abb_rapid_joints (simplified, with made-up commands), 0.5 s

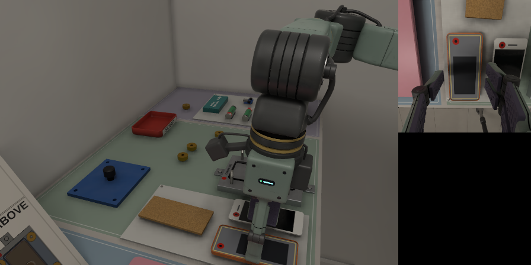R joints 28 97 -84 104 -86 94 86, 690 199 871, 7 -1 -100, -17 -99 0, 65. Torso joints 618. Camera 709 532 1204, 17 -87 -46, -98 -18 -3
MoveAbsJ [28.4,97.3,-84.0,104.4,-85.6,93.8,85.9], v10, fine, tool0;
g_MoveTo 65.0;
Set_torso [618.1];

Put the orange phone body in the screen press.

MoveAbsJ [27.7,95.2,-85.2,100.7,-84.0,93.8,82.6], v40, fine, tool0;
